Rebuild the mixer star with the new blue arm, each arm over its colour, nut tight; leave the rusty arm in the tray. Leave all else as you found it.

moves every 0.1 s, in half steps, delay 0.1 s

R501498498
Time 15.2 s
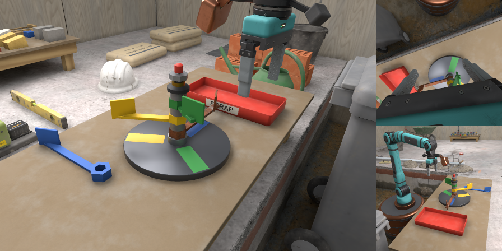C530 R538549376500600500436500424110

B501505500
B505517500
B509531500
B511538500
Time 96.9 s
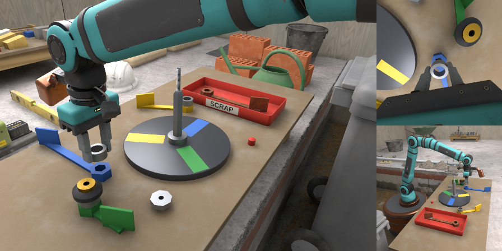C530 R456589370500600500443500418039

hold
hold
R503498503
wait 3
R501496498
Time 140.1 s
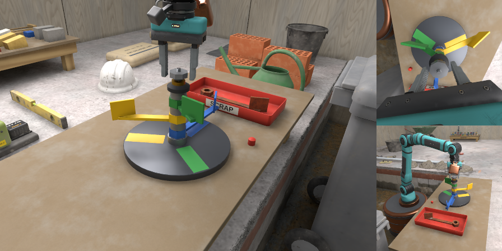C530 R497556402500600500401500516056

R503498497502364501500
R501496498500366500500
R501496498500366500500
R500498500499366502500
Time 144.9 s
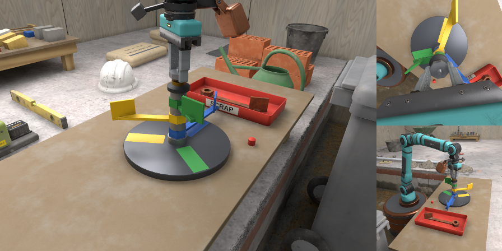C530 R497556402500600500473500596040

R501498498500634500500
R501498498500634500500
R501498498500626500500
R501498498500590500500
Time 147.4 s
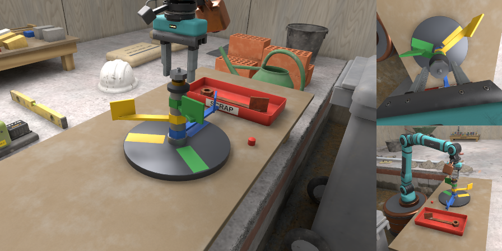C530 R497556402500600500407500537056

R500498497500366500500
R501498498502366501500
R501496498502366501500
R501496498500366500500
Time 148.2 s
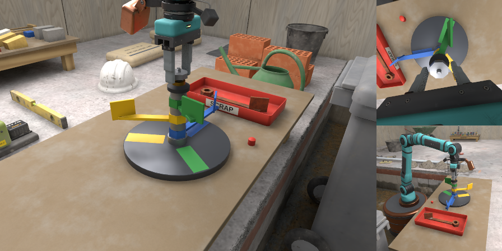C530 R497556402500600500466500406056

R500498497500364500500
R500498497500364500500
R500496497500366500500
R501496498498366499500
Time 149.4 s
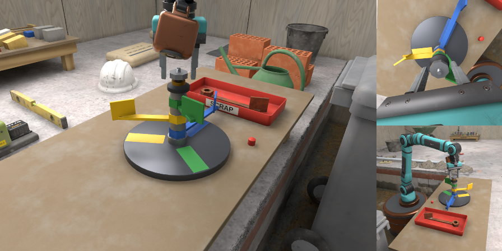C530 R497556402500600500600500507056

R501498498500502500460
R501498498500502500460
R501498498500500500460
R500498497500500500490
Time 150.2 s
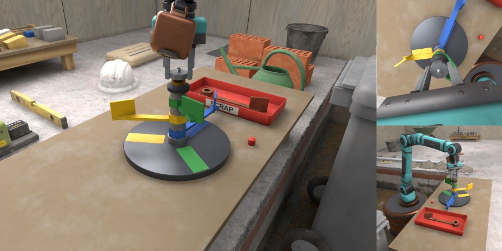C530 R497556402500600500599500489040

R500498497500630500500
R500498497500634500500
R500498497500634500500
R500498497500634500500
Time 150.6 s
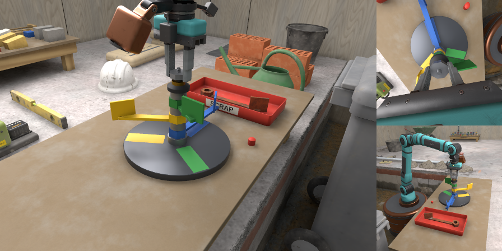C530 R497556402500600500563500422040

R500498497500634500500
R500498497500634500500
R500498497500634500500
R500498497500634500500
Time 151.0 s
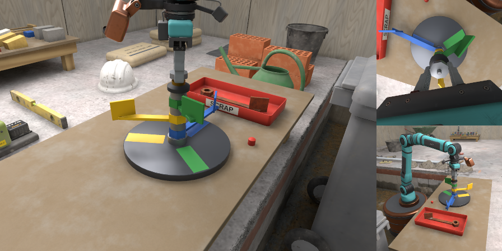C530 R497556402500600500488500401040

R500498497500636500500
R500498497500636500500
R500498497500634500500
R500498497500634500500
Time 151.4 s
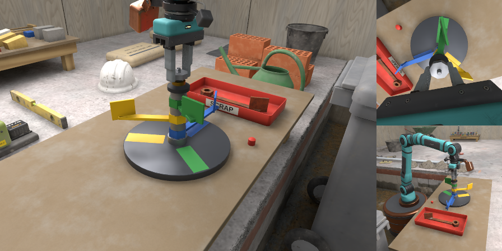C530 R497556402500600500426500433040

R500498497500634500500
R500498497500634500500
R500498497500634500500
R500498497500634500500
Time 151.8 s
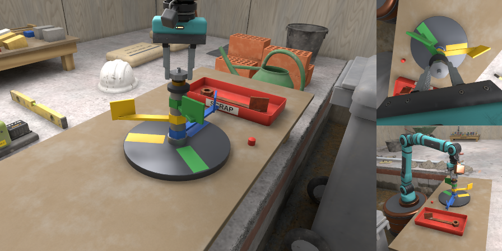C530 R497556402500600500401500516040

R500498497500636500500
R501498498500636500500
R501498498500636500500
R501498498500634500500
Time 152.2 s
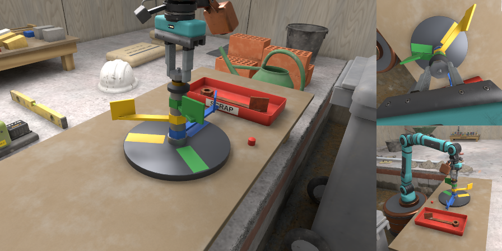C530 R497556402500600500444500583040

R500498497500634500500
R500498497500634500500
R500498497500634500500
R500498497500634500500
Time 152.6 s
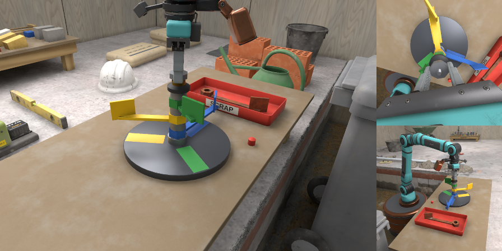C530 R497556402500600500521500598040

R501498498500614500500
R501498498500572500500
R501498498500532500500
hold
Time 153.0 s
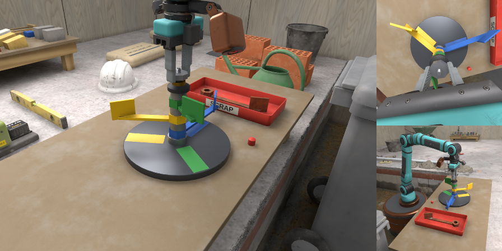C530 R497556402500600500565500576040

hold
hold
R500498497500500500516
hold
hold
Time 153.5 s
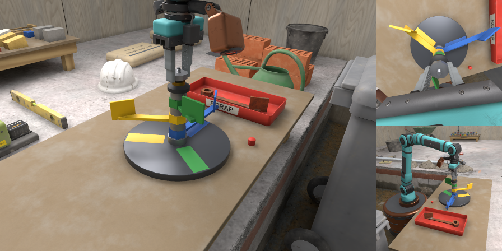C530 R497556402500600500567500575045

hold
R501496498500480500500
R501496498500438500500
R501496498500396500500
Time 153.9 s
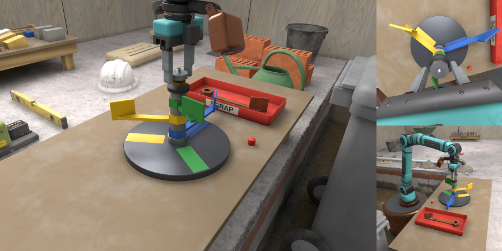C530 R497556402500600500557500582056

R500498497500372500500
R500498497500366500500
R500498497500366500500
R501496498500366500500
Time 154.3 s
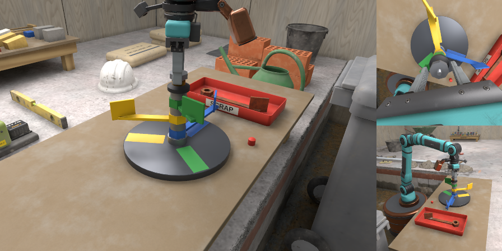C530 R497556402500600500494500600056

R501496498502366501500
R501496498502366501500
R501498496502366501500
R500498497500366500500
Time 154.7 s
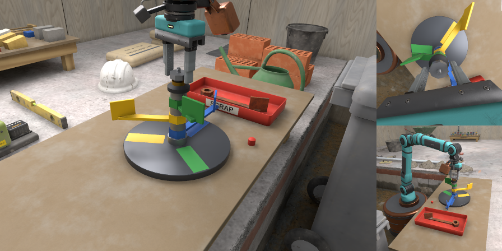C530 R497556402500600500424500565056

R500498497500366500500
R501498498500364500500
R501496498502364501500
R503496497502366501500
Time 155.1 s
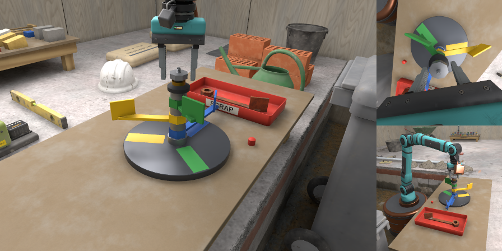C530 R497556402501600500402500479056

R501496498502366501500
R501498498500366500500
R501498498500366500500
R500498497499366502500
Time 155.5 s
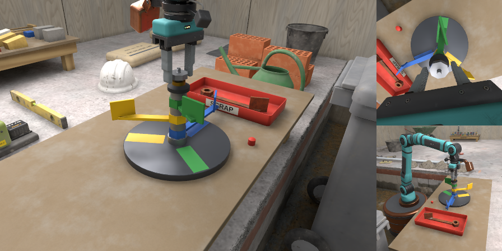C530 R497556402501600500447501415056

R500498497499366502500
R501498498499366502500
R501498498500366500500
R501496498500366500500
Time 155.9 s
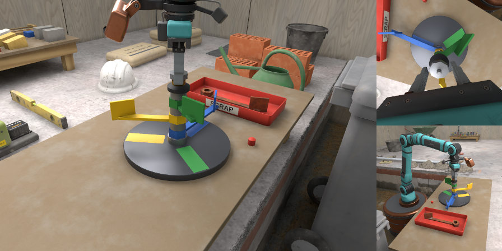C530 R497556402500600500524500403056

R500496497500366500500
R500498497498366499500
R501498498498366499500
R501498498498364499500
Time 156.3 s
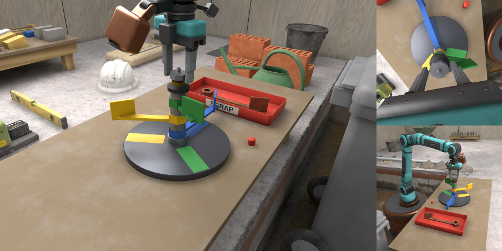C530 R497556402500600500587500450056

R501496498500376500500
R500496497500414500500
hold
hold
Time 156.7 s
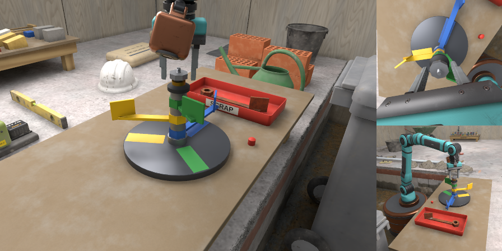C530 R497556402500600500600500505056

R501498498
R501498498
R501498498500500500460
R501498498500500500460
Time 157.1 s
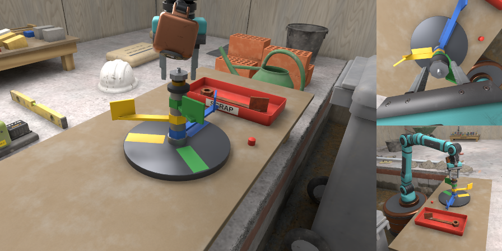C530 R497556402500600500600500506041

R500498497500500500460
R500498497500500500490
R500498497500510500490
R500498497500548500490
R500498497500592500500
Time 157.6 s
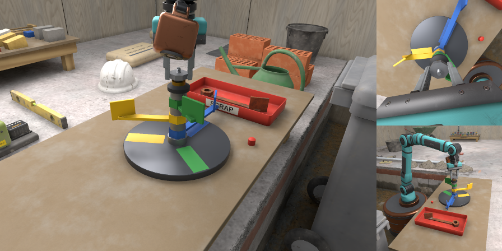C530 R497556402500600500600500503040

R500498497500622500500
R500498497500632500500
R500498497500634500500
R500498497500636500500
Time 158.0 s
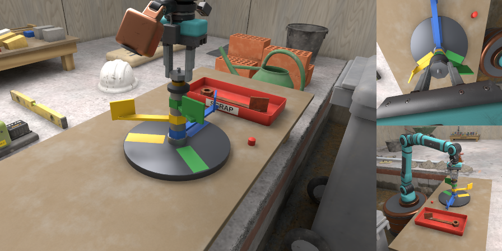C530 R497556402500600500579500438040

R500498497500636500500
R500498497500634500500
R500498497501634498500
R500498497501634498500
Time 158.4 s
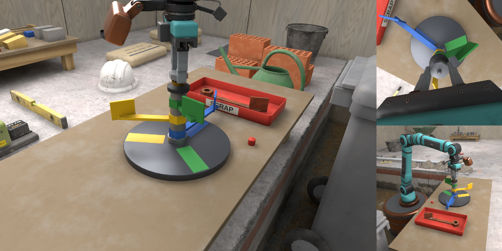C530 R497556402500600500510500400040

R500498497501634498500
R500498497500634500500
R500498497500634500500
R500498497500636500500
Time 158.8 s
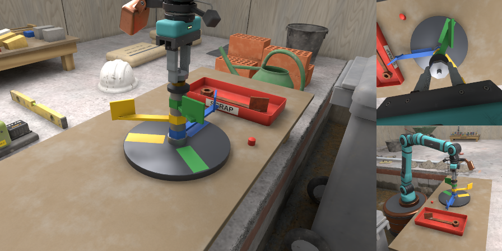C530 R497556402500600500435500424040

R500498497500636500500
R500498497500636500500
R500498497500634500500
R500498497500634500500
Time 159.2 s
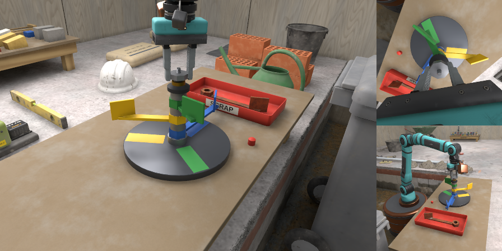C530 R497556402500600500400500495040

R501498498500634500500
R501498498500634500500
R501498498500634500500
R500498497500634500500
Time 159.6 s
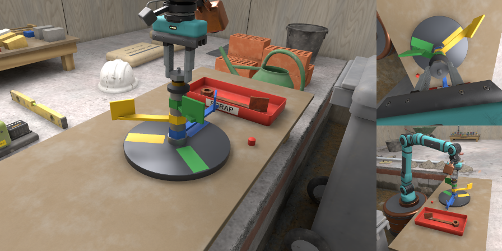C530 R497556402500600500427500568040

R500498497500636500500
R500498497500636500500
R501498498500634500500
R501498498500634500500
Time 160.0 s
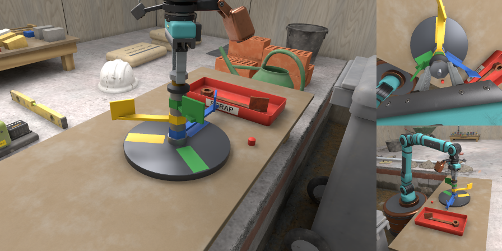C530 R497556402500600500499500600040

R501498498500632500500
R500498497500600500500
hold
R500498497500518500500
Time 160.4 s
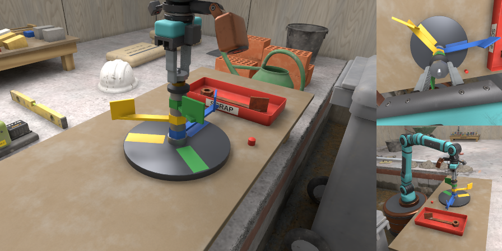C530 R497557402500600500564500577040

hold
hold
R501498498500500500516
hold
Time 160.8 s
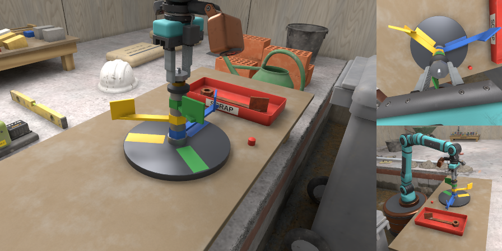C530 R497557402500600500567500575040

hold
hold
R500496497500496500500
R500496497500464500500
R500496497500420500500
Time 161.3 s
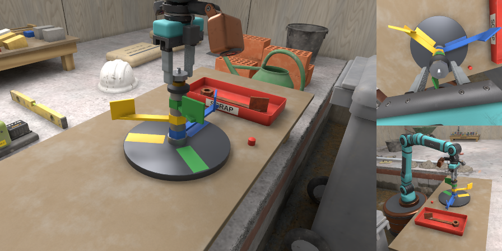C530 R497557402500600500566500576056

R501498498500384500500
R501498498500368500500
R501498498500366500500
R500496497500366500500
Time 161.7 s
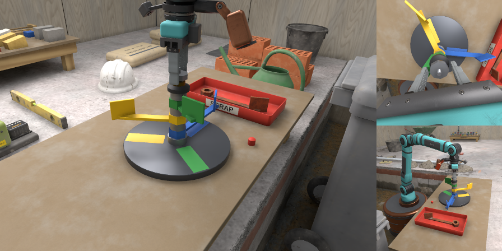C530 R497557402500600500506500600056

R500496497500366500500
R500496497502366501500
R501498498502366501500
R503498497502366501500
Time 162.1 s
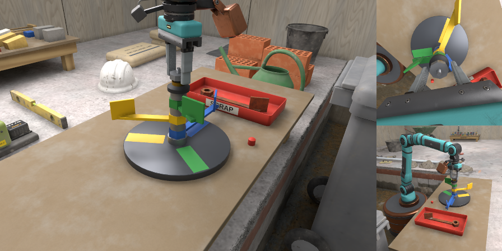C530 R497557402500600499440501580056

R503498497500366500500
R500498497500364500500
R500496497500364500500
R500496497502366501500
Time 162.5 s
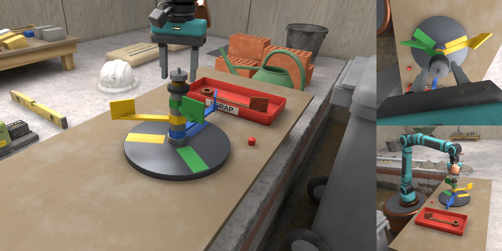C530 R497557402500600500400501502056

R501496498502366501500
R501498498499366502500
R501498498500366500500
R501498498500366500500
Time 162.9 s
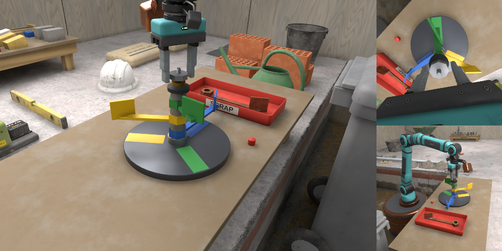C530 R497557402500600500430500429056

R501496498500366500500
R501496498499366502500
R501498498499366502500
R501498498499366502500
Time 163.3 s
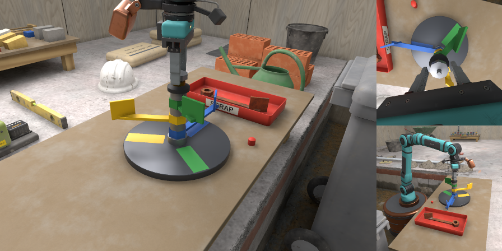C530 R497556402500600500502500400056

R500498497500366500500
R500498497498366499500
R500498497498366499500
R501498498498364499500
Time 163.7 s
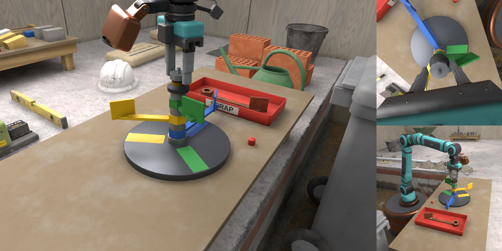C530 R497557402500600500573500432056

R501496498500364500500
R501496498500390500500
R500496497500434500500
R500498497
